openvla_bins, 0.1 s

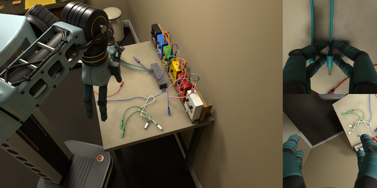R -98 3 570, 4 62 78, 23 -77 60, 112, tips 19 -66 131, 19 66 131, -19 66 131, -19 -66 131. L -165 -204 1288, 8 64 77, -49 69 -52, 10, tips 19 13 131, 19 -13 131, -19 -14 131, -19 15 131. Base. Camera 888, -4 -62 -78

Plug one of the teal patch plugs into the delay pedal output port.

128 128 128 128 128 128 255 128 128 128 128 128 128 128 128 128 128 128 128 128 128 128 128 128 128 4 128 127 128 128 130 128 128 129 128 128 126 128 128 128 128
